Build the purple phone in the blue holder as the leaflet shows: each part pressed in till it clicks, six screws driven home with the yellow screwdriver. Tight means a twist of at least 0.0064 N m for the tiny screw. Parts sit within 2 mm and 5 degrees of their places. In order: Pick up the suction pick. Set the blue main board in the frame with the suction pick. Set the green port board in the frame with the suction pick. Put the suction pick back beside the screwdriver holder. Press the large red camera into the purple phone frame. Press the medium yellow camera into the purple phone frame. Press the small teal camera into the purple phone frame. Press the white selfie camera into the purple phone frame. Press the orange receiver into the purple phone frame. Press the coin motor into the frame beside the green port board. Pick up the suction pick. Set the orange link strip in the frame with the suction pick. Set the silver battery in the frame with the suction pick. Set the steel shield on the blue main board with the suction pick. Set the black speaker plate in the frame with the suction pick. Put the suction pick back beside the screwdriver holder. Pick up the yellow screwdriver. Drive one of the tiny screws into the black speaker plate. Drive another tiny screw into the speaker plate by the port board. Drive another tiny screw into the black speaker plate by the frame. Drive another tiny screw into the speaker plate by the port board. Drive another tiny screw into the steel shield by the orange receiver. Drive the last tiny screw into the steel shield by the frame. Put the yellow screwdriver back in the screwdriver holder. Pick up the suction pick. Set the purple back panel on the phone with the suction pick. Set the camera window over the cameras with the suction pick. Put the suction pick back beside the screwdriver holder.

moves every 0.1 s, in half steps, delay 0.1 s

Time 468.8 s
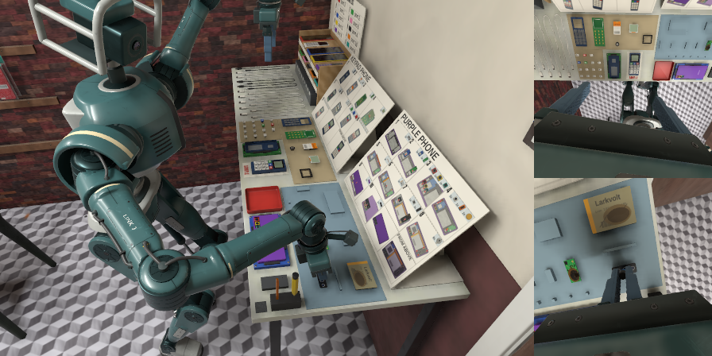C541 R530688374523597503510500401011e452632335 L499597507500600499489499401110e448566557

R500510500
R500510500
hold
hold
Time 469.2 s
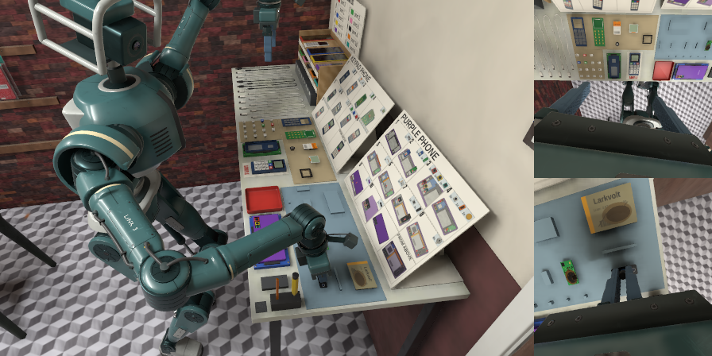C541 R530690374524597503510500401011e452632335 L499597507500600499489499401110e448566557

R500496500
R500484500
R500472500
R495464507
